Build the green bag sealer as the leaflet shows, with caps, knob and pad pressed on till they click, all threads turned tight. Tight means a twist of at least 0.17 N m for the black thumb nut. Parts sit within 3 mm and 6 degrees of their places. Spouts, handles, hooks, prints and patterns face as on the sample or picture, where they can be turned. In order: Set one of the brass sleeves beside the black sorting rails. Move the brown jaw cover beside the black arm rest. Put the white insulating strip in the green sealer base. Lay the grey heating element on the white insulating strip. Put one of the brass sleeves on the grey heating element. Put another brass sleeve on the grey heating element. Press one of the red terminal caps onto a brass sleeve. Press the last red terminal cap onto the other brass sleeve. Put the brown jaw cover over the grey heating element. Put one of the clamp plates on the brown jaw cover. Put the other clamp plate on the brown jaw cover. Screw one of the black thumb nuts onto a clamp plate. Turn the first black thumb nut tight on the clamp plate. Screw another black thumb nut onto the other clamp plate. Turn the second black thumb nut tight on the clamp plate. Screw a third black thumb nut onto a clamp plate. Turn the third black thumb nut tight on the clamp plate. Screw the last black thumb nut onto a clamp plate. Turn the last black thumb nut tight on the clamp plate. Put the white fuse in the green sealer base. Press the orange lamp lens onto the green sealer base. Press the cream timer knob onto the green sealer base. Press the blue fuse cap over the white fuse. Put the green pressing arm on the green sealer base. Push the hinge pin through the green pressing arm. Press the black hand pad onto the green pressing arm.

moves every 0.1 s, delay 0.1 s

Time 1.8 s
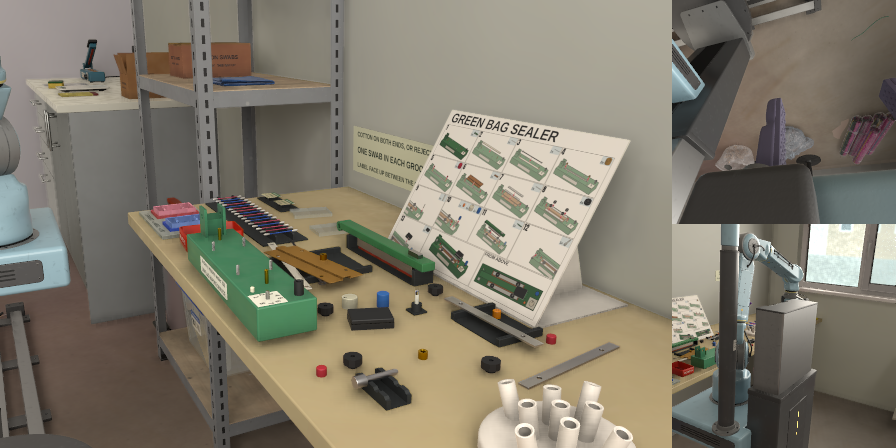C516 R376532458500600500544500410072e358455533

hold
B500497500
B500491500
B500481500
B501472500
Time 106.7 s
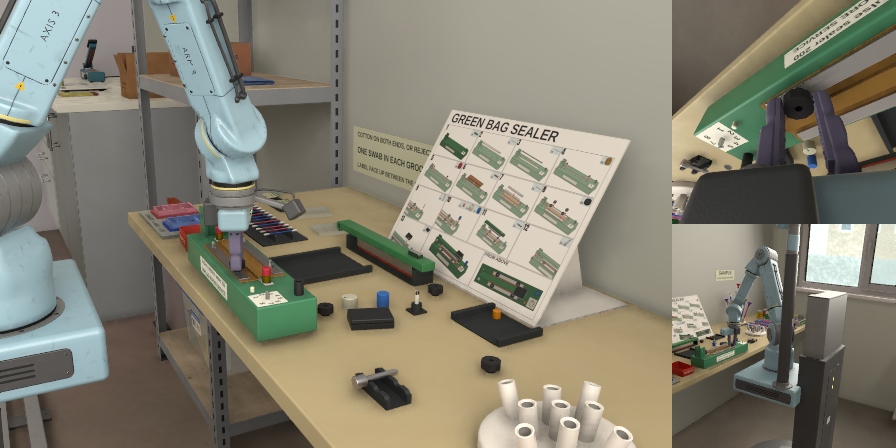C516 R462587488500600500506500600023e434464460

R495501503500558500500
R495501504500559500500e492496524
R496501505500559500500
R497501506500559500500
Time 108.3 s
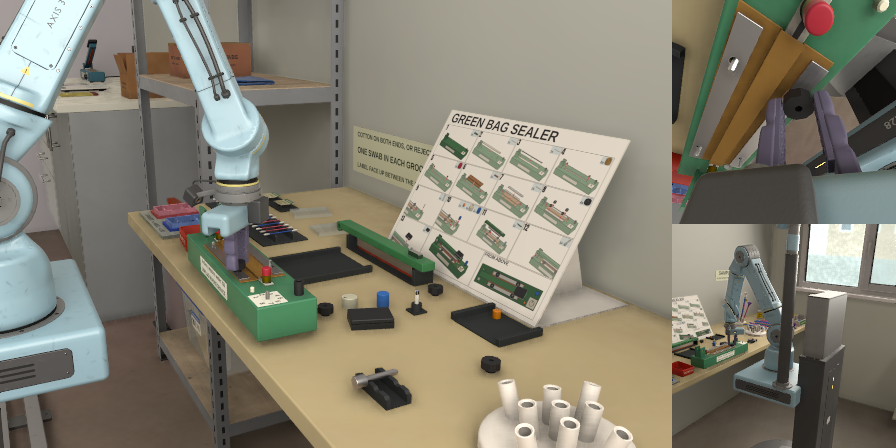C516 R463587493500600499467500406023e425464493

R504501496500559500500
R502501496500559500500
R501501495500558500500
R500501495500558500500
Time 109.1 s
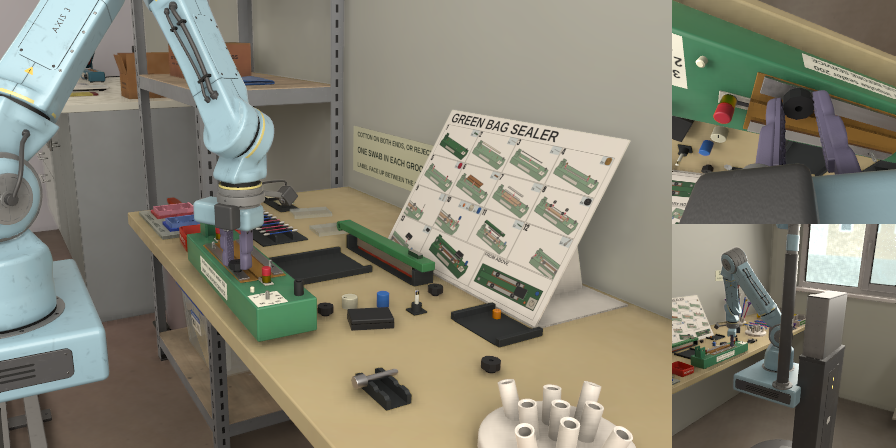C516 R465587489500600500421500561023e422470511

R495501498500558500500
R494501499499559500500
R495501500499555500500
R497501500500534500500
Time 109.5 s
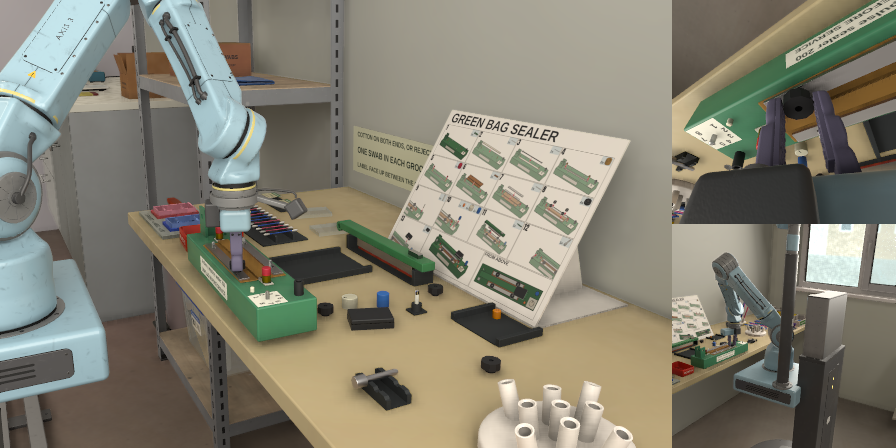C516 R462587488500600500496500600023e419476523

hold
R500501500499502500500
hold
hold
R500501500500500500510
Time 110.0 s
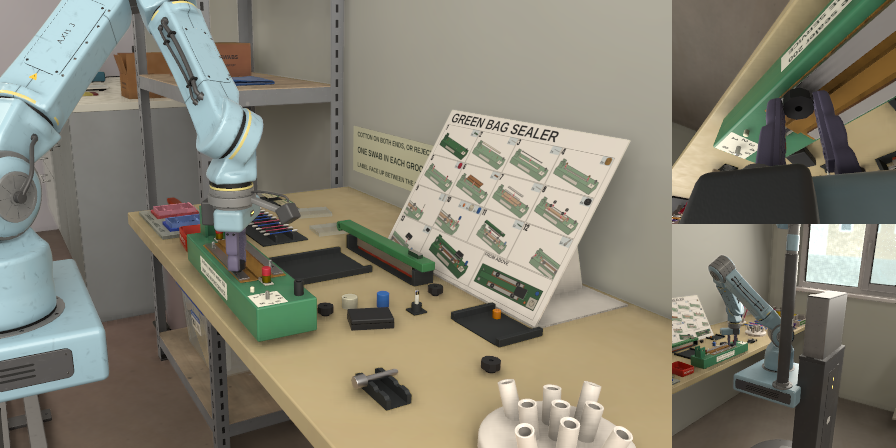C516 R462587488500600500516500599023e418480528

R500501500500500500507
hold
hold
R501500501499496500500
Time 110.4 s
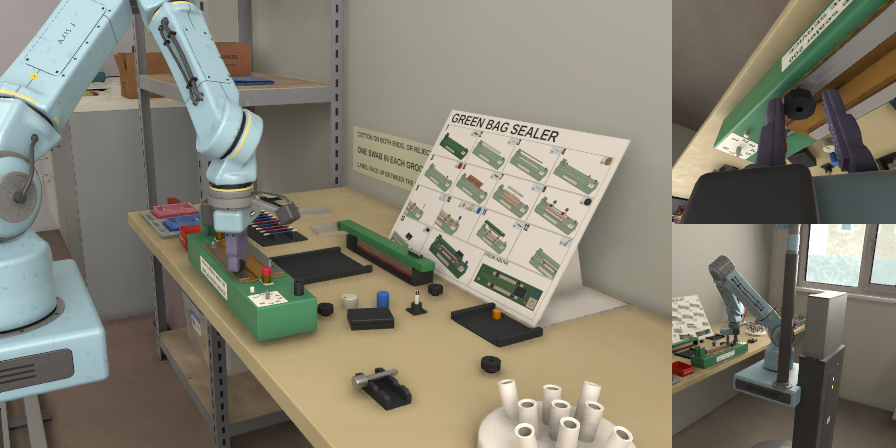C516 R462587488500600500516500599030e418480528

R503500500500476500500
R505500499500454500500
R507500500500443500500
R507499502500442500500
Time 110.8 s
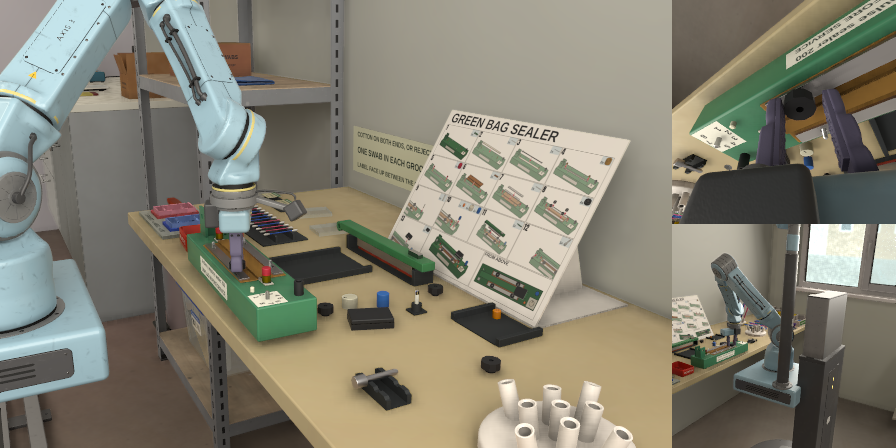C516 R463587488500600500480501598030e419476523

R506499504501443500500
R504500506501443500500
R503500506500442500500
R502500507500443500500
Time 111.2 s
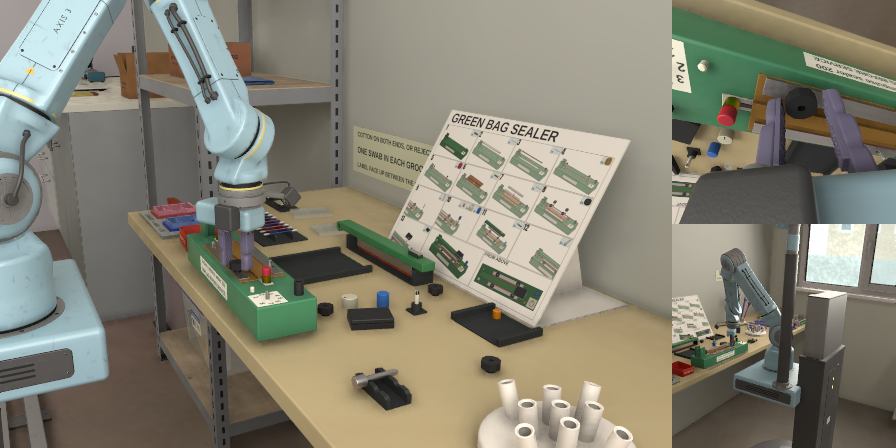C516 R465587489501600500412501547030e422470510

R500500507500443500500
R499500507500443500500
R497500506500442500500
R496500505500443500500
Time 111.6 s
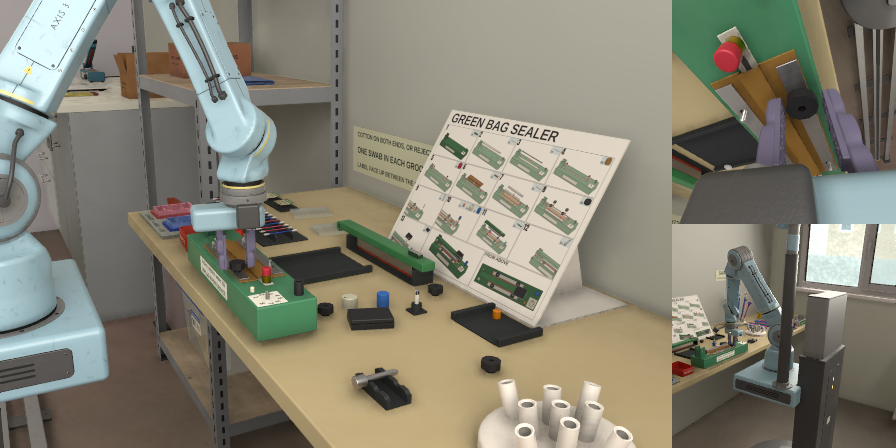C516 R466587492501600500408501462030e424466501

R495499505500444500500
R494500504500443500500
R493500502500443500500
R492500500500443500500
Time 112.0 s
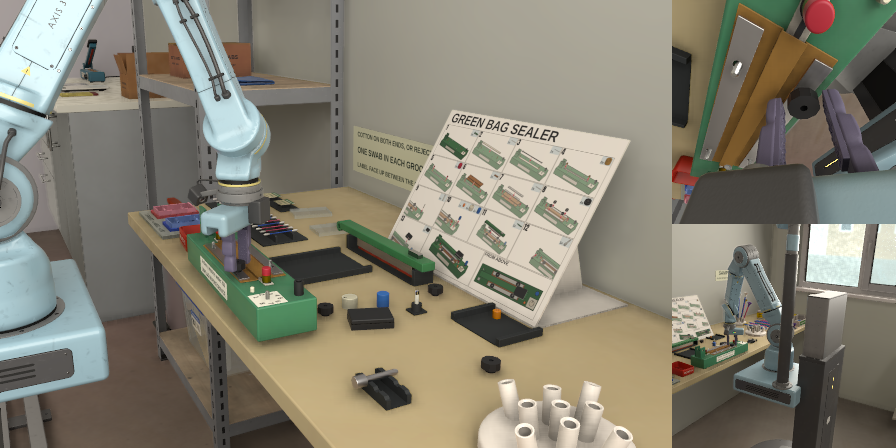C516 R464587494501600500471500404030e425464493

R493500498500443500500
R494500497500444500500
R494500496500443500500
R495500495500443500500
